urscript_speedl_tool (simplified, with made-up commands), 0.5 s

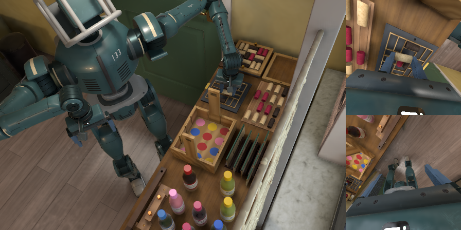R -375 869 526, 0 100 0, -91 0 -42, 110. L 99 1150 883, -6 100 6, -94 -8 33, 44. Base. Camera 1221, -11 82 55, 99 13 0

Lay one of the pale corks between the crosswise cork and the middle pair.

right: speedl(in_tool([0.000, 0.000, 0.000, 0.00, 0.00, 0.00]), a=5)
right: rq_move(0)
left: speedl(in_tool([-0.002, 0.038, 0.023, -0.03, 0.00, 0.30]), a=5)
left: rq_move(166)
set_base([0.000, 0.000, 0.000])
